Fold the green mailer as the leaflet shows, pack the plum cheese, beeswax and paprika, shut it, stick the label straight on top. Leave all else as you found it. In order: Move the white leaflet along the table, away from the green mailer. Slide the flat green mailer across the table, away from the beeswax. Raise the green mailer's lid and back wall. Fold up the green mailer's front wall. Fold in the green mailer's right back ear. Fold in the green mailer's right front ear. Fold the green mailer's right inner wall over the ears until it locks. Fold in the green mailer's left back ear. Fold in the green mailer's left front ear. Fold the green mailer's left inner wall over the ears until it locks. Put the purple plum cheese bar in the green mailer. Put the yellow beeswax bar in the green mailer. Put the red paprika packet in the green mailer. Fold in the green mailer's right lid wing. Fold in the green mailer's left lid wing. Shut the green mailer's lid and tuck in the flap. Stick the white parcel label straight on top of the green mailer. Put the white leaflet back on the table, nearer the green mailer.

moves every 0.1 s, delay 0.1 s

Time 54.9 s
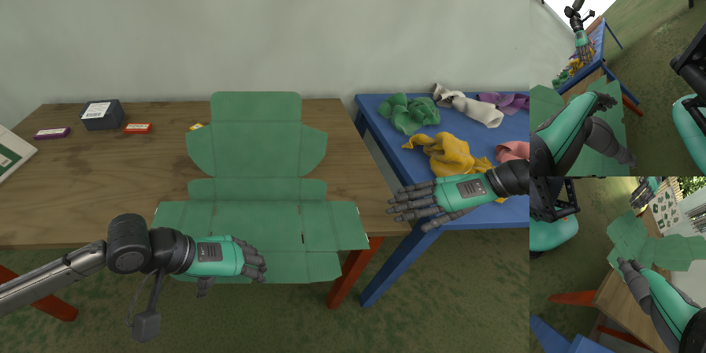C545 R602622334505596529400506497030t556604574i527643596m504654602r482645598l461620588e628556243 L488623294508600503404508474096t515512623i521394624m504393625r487393622l472395602e390578245 E498540

R447506505494504506500 L502497506504496490500
R447507504494504506500 L502497506504496490500
R448508504495504506500 L501498506504495490500
R449508505495504507500 L501498505504495489500
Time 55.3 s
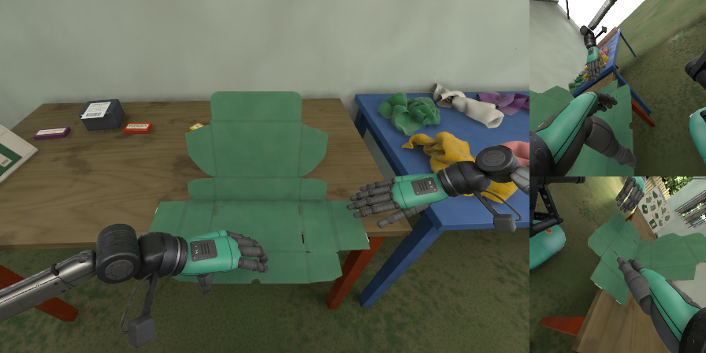C545 R579625335498598520400498503030t556604574i527643596m504654602r482645598l461620588e624565248 L490621297522597509408524470096t515512623i521394624m504393625r487393622l472396602e388577241 E498540

R449509505494504507500 L500499505504495489500
R449510505494504507500e482519517 L499499505504495489500
R449511505495504506500 L499499504505496489500
R450513505495504506500 L499499504505495488500
